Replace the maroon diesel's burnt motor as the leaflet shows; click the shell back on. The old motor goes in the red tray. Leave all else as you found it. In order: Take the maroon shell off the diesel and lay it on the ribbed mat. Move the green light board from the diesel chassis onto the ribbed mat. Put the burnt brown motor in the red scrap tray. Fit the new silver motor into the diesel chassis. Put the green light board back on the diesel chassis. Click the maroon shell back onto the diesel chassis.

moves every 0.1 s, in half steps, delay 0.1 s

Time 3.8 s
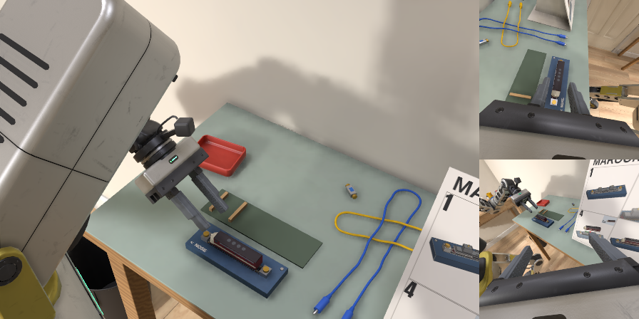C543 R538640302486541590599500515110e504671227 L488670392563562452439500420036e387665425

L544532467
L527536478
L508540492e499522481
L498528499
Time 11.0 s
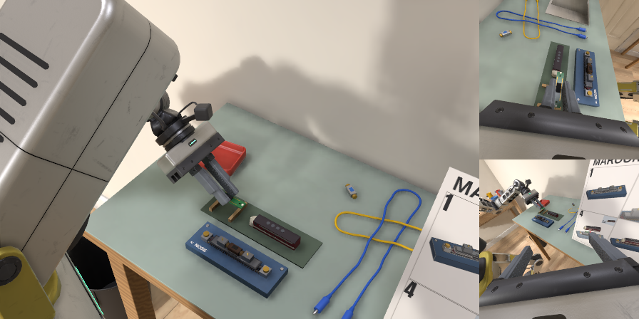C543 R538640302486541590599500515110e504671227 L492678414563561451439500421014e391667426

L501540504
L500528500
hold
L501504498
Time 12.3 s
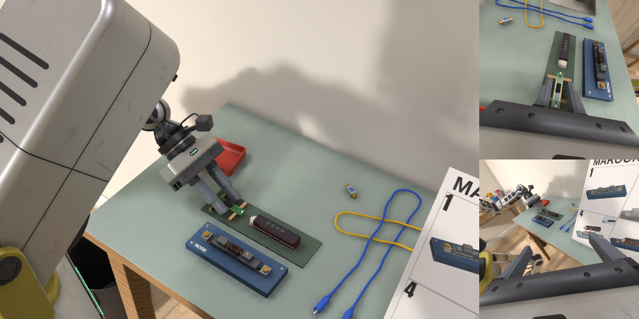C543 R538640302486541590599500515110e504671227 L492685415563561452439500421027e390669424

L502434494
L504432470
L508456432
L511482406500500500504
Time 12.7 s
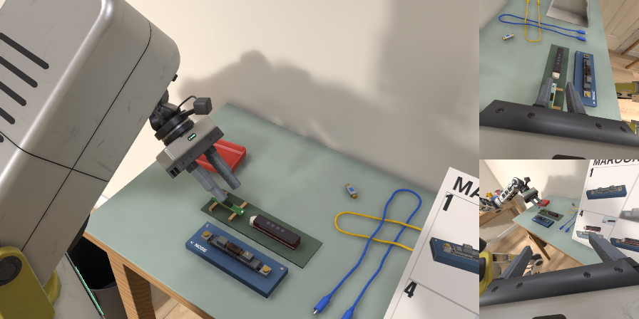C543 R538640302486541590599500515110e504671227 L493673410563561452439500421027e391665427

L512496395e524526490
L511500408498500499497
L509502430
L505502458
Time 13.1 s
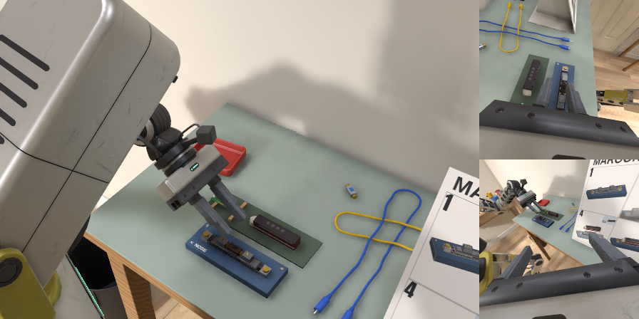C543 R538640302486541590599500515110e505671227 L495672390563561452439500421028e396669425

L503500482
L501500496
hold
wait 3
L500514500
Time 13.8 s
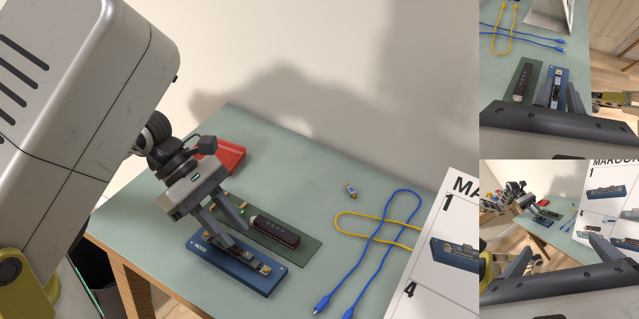C543 R538640302486541590599500515110e505671227 L496672386563561452439500421028e398671425

L500528500
L500532500
L499528502
L498518499
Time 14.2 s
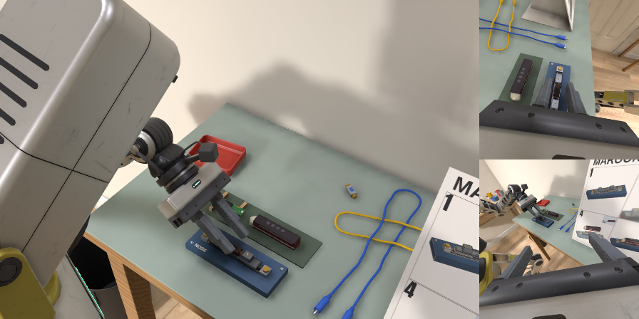C543 R538640302486541590599500515110e505671227 L496677386563561452439500421028e396672423

hold
hold
hold
L500500500500500500479
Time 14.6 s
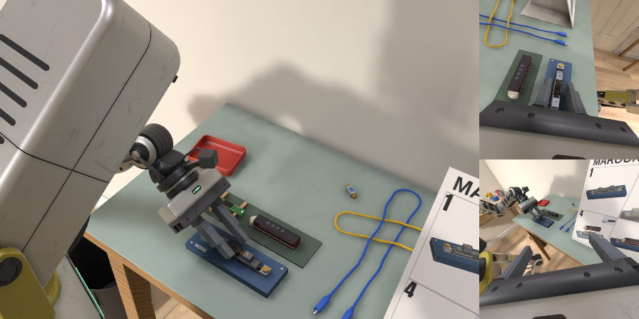C543 R538640302486541590599500515110e505671227 L495679386563561452439500421028e395672422

hold
L500500500
hold
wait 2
L500484500
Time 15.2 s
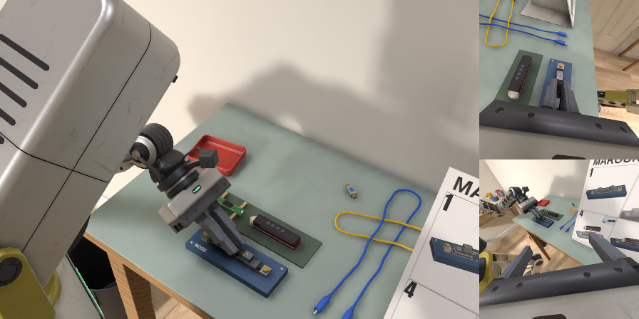C543 R538640302486541590599500515110e505671227 L495679386563561452439500421011e395672422

L501468504
L498462522500494500500
L495466548500488500500
L490482580501480498500
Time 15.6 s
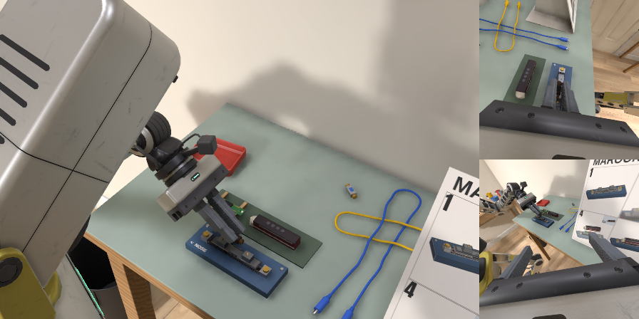C543 R538640302486541590599500515110e505671227 L495673389564561453441500419011e396671424

L488500605499474498500
L485508614499472498500e449482490
L487510617499472498500
L487510617499470498500
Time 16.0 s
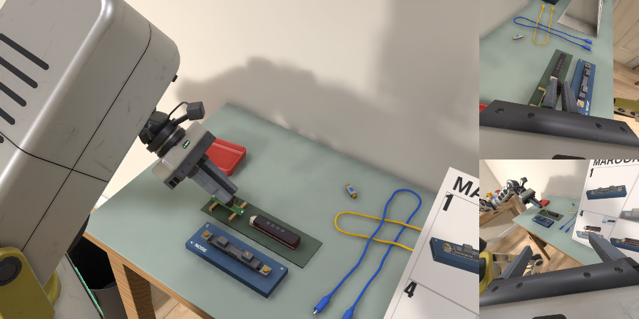C543 R538640302486541590599500515110e505671227 L492672412573560466457500410011e386665425

L484510618501470496500
L485508616501472498500
L486508612501472498500
L488508590501476498500
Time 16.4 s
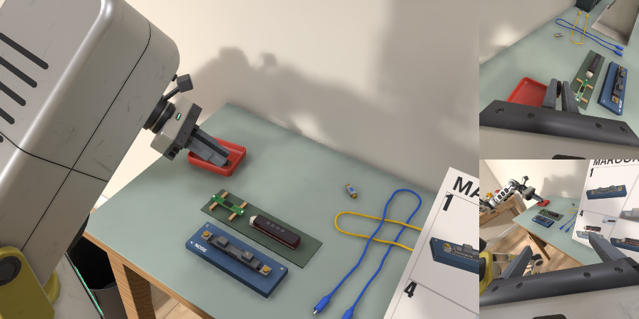C543 R538640302486541590599500515110e504671227 L489674437579558481477500403011e381663423

L491506562501484498500
L497502532500492500500
hold
hold
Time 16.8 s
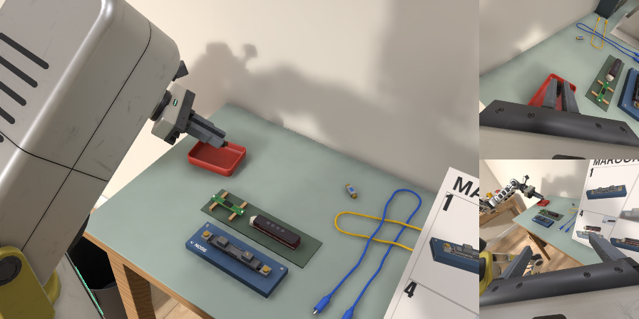C543 R538640302486541590599500515110e504671227 L488675448581557489487500401011e381663423

hold
hold
hold
L498502499
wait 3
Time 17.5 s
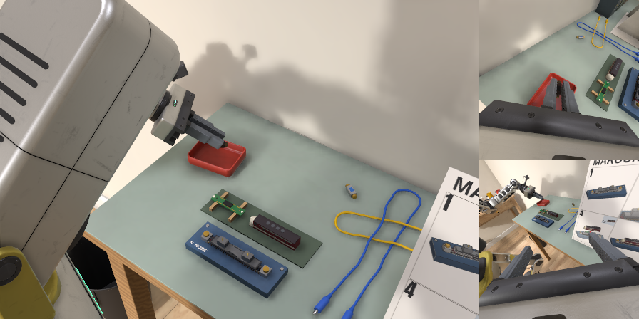C543 R538640302486541590599500515110e504671227 L488676448581557489487500401011e381663423

L499514502
L499530504
L499536504
L499532502
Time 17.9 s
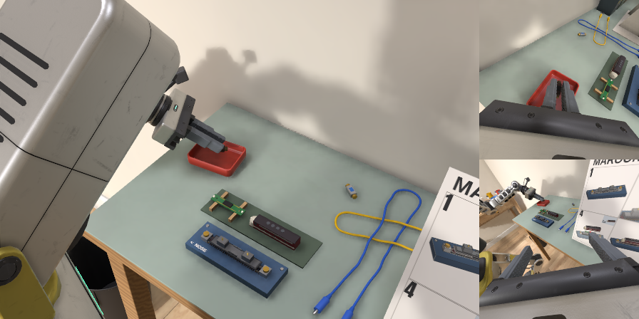C543 R538640302486541590599500515110e504671227 L488680449581557489487500401011e381664422

L500526500
L500520500
hold
hold
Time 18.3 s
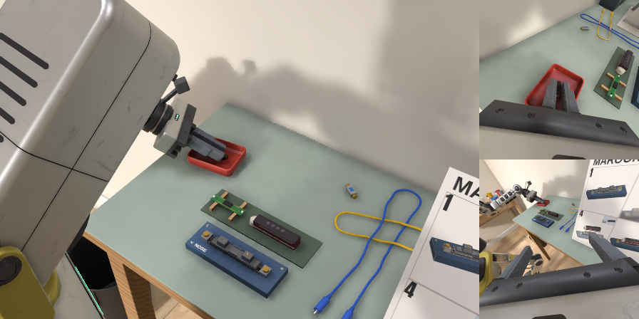C543 R538640302486541590599500515110e504671227 L488684449581557489487500401011e381666421

hold
L500502500500500500514
L500502500500500500510
hold
hold
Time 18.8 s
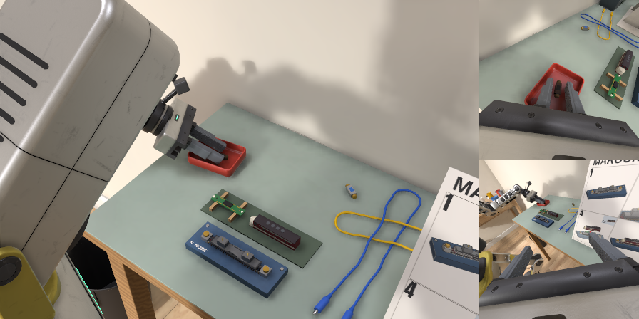C543 R538640302486541590599500515110e504671227 L488685449581557489487500401021e381666421

L500490500e502502501
L500472500e503496505
L507452496500502500500
L521436491500506500504
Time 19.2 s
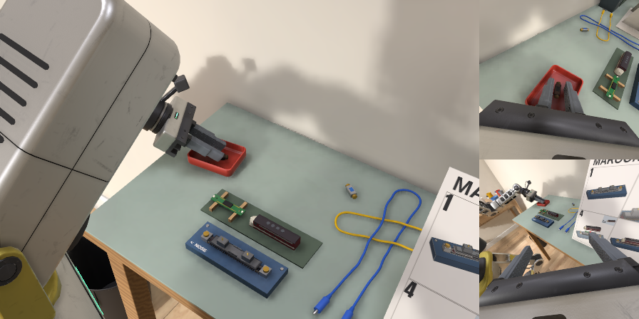C543 R538640302486541590599500515110e504671227 L488682449581557489487500401021e381666421

L547446482498514499505
L579474470499524498500
L600494459499532498503
L606500454499534498500
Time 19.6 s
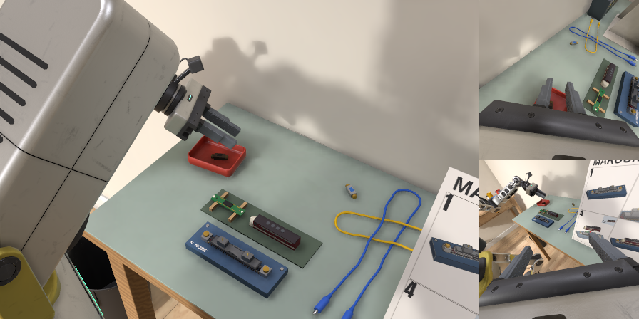C543 R538640302486541590599500515110e504671227 L498672445580557481477499403026e391664428

L605500456501532498504
L605500456501532498500
L605500456499534498503e629496490
L603500456499534498500e631486484
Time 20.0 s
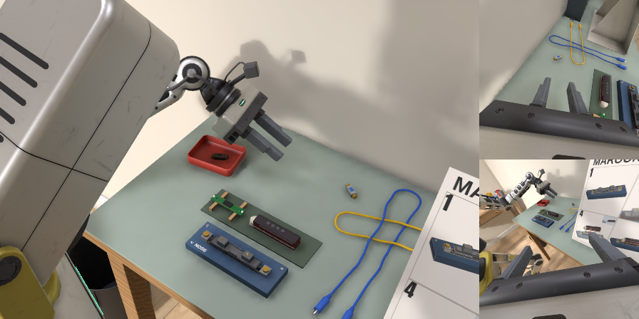C543 R538640302486541590599500515110e504671227 L520672435574556461454499411033e417666430

L601502457499532498504
L598502461501530498500
L580508466501524498500
L548524478501514498500
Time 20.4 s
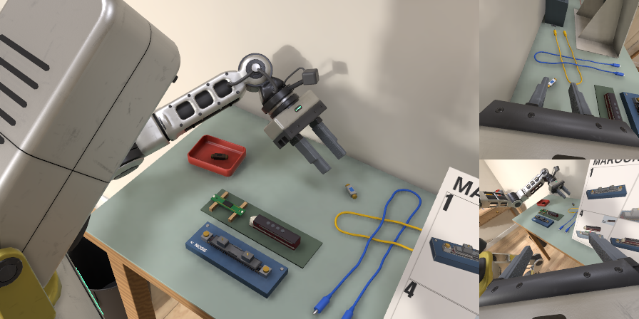C543 R538640302486541590599500515110e505671227 L542672426562554443433499426040e445659426

L521530491500506500500
L506518500
hold
hold
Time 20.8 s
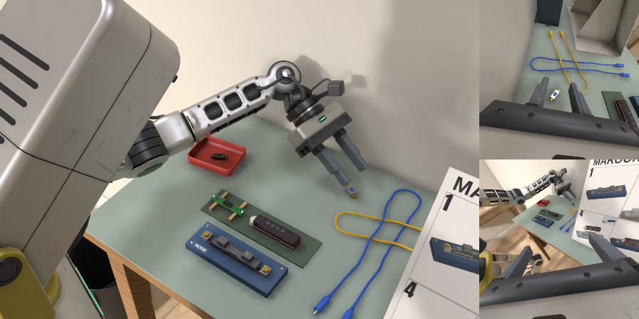C543 R538640302486541590599500515110e505671227 L549677423558554439428499431040e454655422

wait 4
L499500502
hold
hold
hold
L503522497500492500500
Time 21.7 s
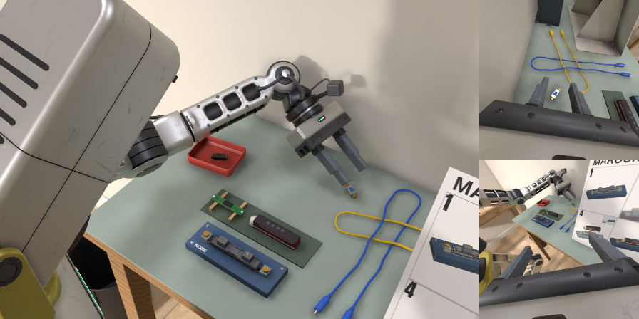C543 R538640302486541590599500515110e505671227 L548677423558554439428500430040e454656422

L506544493500488500500
L504546495500490500500
L502530499
L500516500
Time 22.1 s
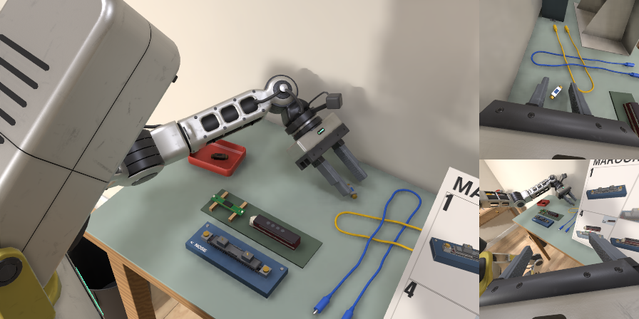C543 R538640302486541590599500515110e505671227 L549683422562554443432500426040e451660421

hold
hold
L499500502500500500467
hold
